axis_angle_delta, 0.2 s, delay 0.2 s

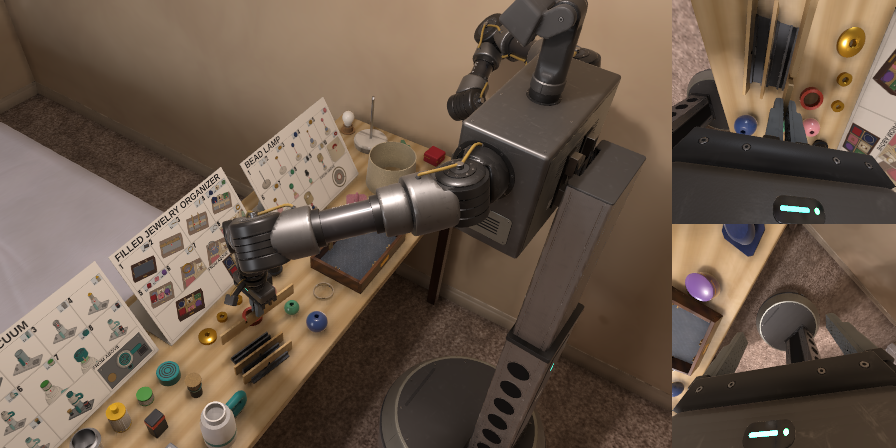R 279 -267 182, 0 0 -100, -58 -81 0, 110. L 471 439 139, 0 0 -100, 99 -12 0, 5. Base. Camera -267 1065 1410, 43 -56 -71, -78 -62 1

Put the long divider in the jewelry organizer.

right position: 0.0 0.0 0.0
left position: -0.3 -9.8 0.7; rotation: -0.07 0.13 0.99 2.8; gripper: 0.0
base: 0.0 0.0 0.0
